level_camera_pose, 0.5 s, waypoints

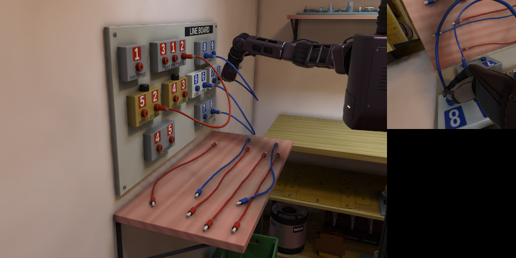R 149 265 1603, -23 42 88, -18 86 -47, 0, tips 18 32 104, 15 47 106, 6 38 53, -8 35 47, -18 35 43. Base. Camera 547, 0 30 95, 100 0 0
R537566651477542588482586453000t500500500i500500500m500500500r500500500l500500500 B500500500

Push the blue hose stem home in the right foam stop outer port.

R537567651475542587481586453000t496507498i500491497m500499504r500499503l501499502 B500500501
